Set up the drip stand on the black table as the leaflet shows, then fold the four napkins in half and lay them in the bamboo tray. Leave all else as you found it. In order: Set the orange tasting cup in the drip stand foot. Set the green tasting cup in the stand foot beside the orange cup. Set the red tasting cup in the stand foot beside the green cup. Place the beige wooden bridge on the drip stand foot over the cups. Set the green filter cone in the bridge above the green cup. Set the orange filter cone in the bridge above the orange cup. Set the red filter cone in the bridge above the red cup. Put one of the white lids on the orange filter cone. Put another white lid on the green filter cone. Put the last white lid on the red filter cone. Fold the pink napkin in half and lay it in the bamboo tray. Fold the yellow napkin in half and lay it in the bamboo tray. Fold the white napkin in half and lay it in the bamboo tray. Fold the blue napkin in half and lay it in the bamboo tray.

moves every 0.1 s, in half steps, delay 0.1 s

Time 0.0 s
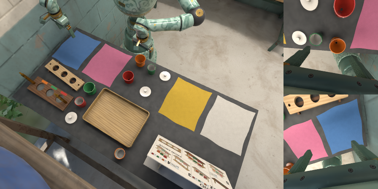C567 R376697440500600500420500561110e369618508 L495715413500600501420500561110e566659428

hold
B501501501
B502503505
R500500500 L500500500 B504507511
B507510516
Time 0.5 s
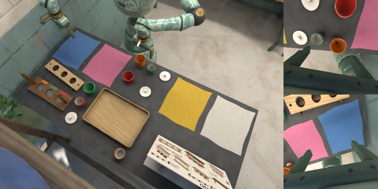C567 R378697437500600500419500559110e370618504 L497715412501600500419500559110e568659428

B510514521
B512517526
B513520531
R502498500 B515523536
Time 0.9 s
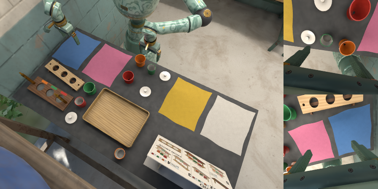C567 R389697420500600500415500553110e375618487 L510715405500600501415500553110e579659427

B517526540
B518528543
B520531547
B522533551
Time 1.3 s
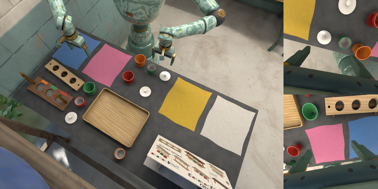C567 R413697391500600500408500539110e388618459 L535715395500600501408500539110e597659427

B523535554
B524537557
B524539558
B525540560
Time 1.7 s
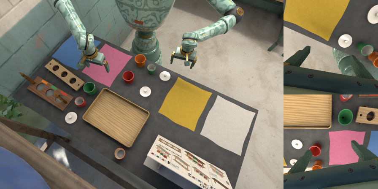C567 R442697366500600500403500524110e409618426 L562715388500600501403500524110e621659430

B525540561
B526541562
B526542564
B526542563
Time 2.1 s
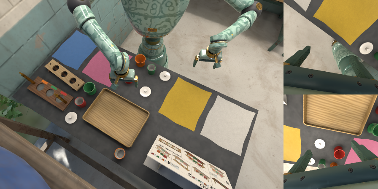C567 R483697342500600500400500505110e439618394 L596715387500600501400500505110e646659439

B526542563
B526541562
B526540561
B524539559
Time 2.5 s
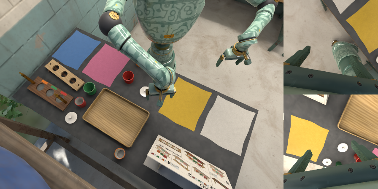C567 R528697326499600500401499486110e474618369 L630715392500600501401500486110e669659453

B524538557
L500498504 B523536555
B521533551
B521532549
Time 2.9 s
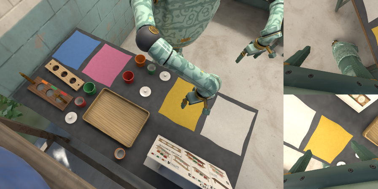C567 R570697319499600500405499469110e510618352 L659715402500600501405500469110e687659469

B519529544
B517527541
B516524537
B514521532
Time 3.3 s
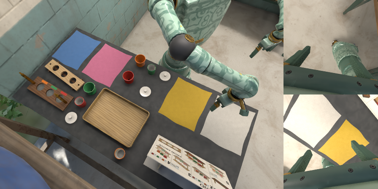C567 R602697319499600500410499457110e538618344 L680715413499600501410500457110e698659482

B512517527
B510515523
B508511518
B505508512
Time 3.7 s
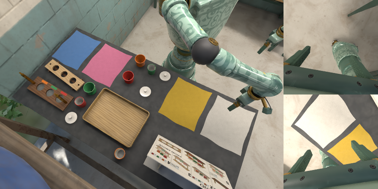C567 R621697321499600500413499450110e554618341 L691715420499600501413500450110e704659490

B503505507
hold
hold
hold
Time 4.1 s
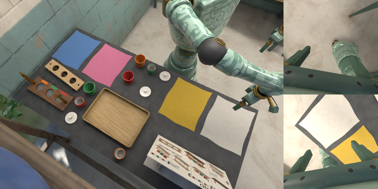C567 R622697321499600500414499449110e557618340 L692715421499600501414500449110e705659492

R500506500 L500506500e504496500
R500520502e500522496 L500518500e510498498
R500534500e498536492 L500532500e512508498
R500546498e500546492 L498546500e512520496
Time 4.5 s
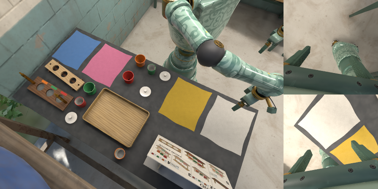C567 R622702321499600500414499449110e556623339 L692719421500600501414500449110e706660491

R500552500e500548490 L500550500e510528496
R500546502e500546490 L500546502e508532498
R500540502e500544490 L500542502e508532498
R500540500500500500500e500544490 L500542500e508532496
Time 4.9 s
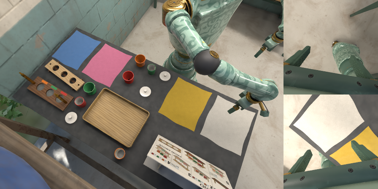C567 R622713321499600500414499449110e556633337 L692730421500600501414500449110e708666491

R498540500e498542488 L498540500e508532496
R498538500e498538488 L500538500e508530498
R498534502e498536488 L500534502e508528498
R500518502e496526490 L500520500e508520498
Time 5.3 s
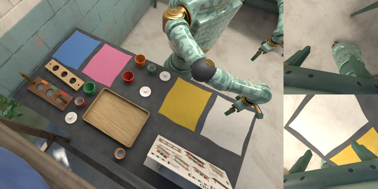C567 R622722321499600500414499449110e555642334 L692739421500600501414500449110e710673490

hold
R498498500
L498498502
hold
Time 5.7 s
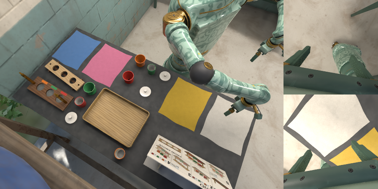C567 R622722321499600500414499449110e555643334 L692740421500600500414500449110e711674490

hold
R480496505498504500500
R454490508494510498500
R430488509492516498500
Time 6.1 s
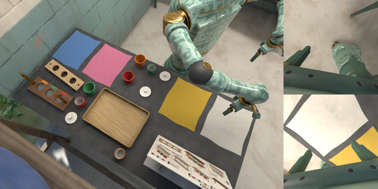C567 R616721322500600497411499454110e550641333 L692740421499600501414500449110e711674490

R410486510492522498500
R402486510490524498500
R402486508490522498500
R402488504490522498500
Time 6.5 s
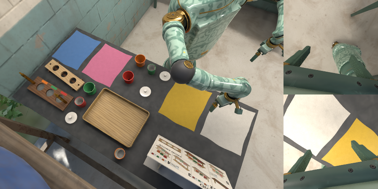C567 R597718324501599490405498468110e529637332 L692740421499600501414500449110e711674490

R400490500490524498500
R400492498490524498500
R400492496490524500500
R400494492490526500500e401524530
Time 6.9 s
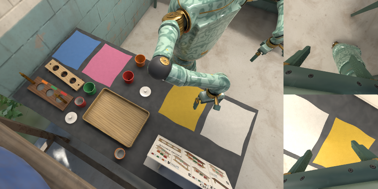C567 R575716323500598482401498486110e507636337 L692740421499600501414500449110e711674490

R402494490488524498500e399542538
R399496488488524498500e404540548
R399498484488526500500e406540554
R399498480488526500500e414544561
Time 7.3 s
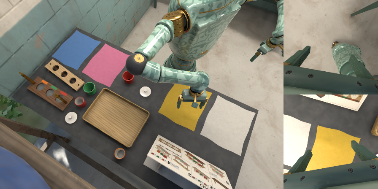C567 R554715321498596473400499505110e485645347 L692740421499600501414500449110e711674490

R399498480488526500500
R397500480488528502500
R399502478488528506500
R397506474486526509500
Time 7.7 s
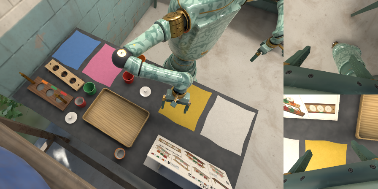C567 R532715316491594466403500525110e470655363 L692740421500600500414500449110e711674490

R399506472486526507500
R399508470488526506500e470516551
R399510468488528506500e478504543
R406510460486528507500e487502529
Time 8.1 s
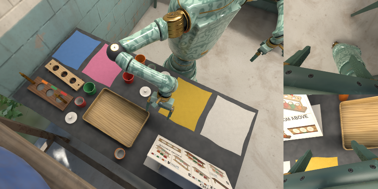C567 R510717310480590460410499544110e463659375 L692740421500600500414500449110e711674490

R410510450486528509497e494502512
R418514439488524506500e502498496
R427516431490520504493e509492480
R435518427494514504500
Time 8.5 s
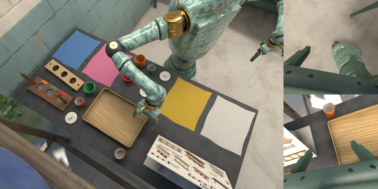C567 R490720295468585458421500561102e463659375 L692740421500600501414500449110e711674490

R437522424496510504496
R439524424496508504500
R441526424496508502495
R443528424496506502500
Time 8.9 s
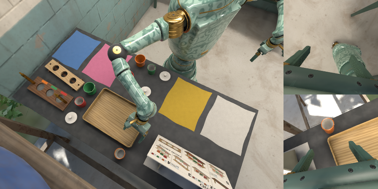C567 R478726281464583458425500566093e468657366 L692740421500600501414500449110e711674490

R445526426496506502500
R456520440498506502500
R468514457498504502500
R485506477
